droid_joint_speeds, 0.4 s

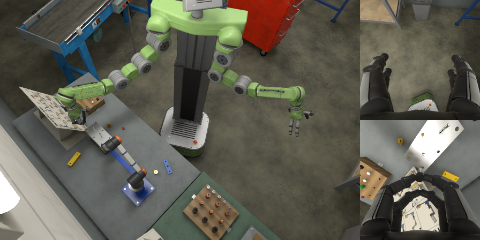R joints 39 51 15 48 118 150 68, 544 -570 224, 0 -1 -100, 98 21 0, 11, tips 19 -14 146, 18 13 146, -18 5 144, -18 -5 143. L joints 70 -8 82 48 36 -111 121, 269 718 262, 17 47 -87, 91 -42 -5, 126, tips 18 74 147, 18 -74 147, -18 -74 147, -18 74 147. Torso joints 744. Base. Camera 1137 137 1505, -50 -9 -86, -23 97 4

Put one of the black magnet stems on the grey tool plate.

[-0.44, 0.08, -0.10, 0.09, -0.15, 0.17, 0.73, 1.00, 0.000, 0.000, 0.000, 0.000, 0.000, 0.000, 0.000, 0.000, 0.000, 0.000, 0.000, 0.000, 0.00, 0.00, 0.00, 0.00, 0.00, 0.00, 0.00, 0.00, 0.000, 0.000, 0.000, 0.000, 0.000, 0.000, 0.000, 0.000, 0.000, 0.000, 0.000, 0.000, 0.000, 0.000, 0.000, 0.000]
